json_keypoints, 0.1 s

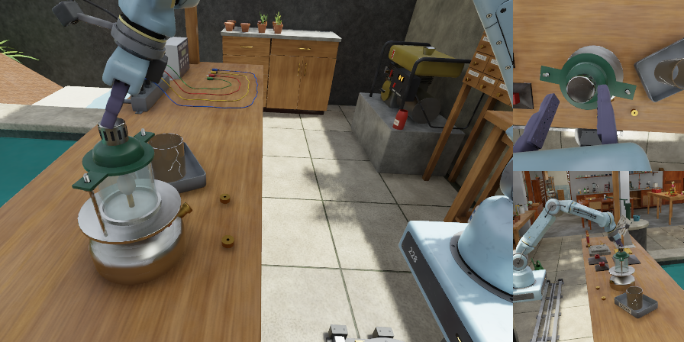R 717 -79 295, 47 6 -88, 22 -97 5, 52. Base. Camera 504 343 460, -1 -84 -55, -100 -2 5
{"arm": {"points": [660.5, -85.2, 400.9, 709.6, -43.7, 293.5, 725.0, -113.4, 297.3]}, "base": [0.0, 0.0, 0.000]}

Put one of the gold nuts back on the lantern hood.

{"arm": {"points": [634.6, -78.6, 418.3, 671.3, -50.3, 302.8, 704.0, -105.0, 318.4]}, "base": [0.0, -0.1, 0.000]}
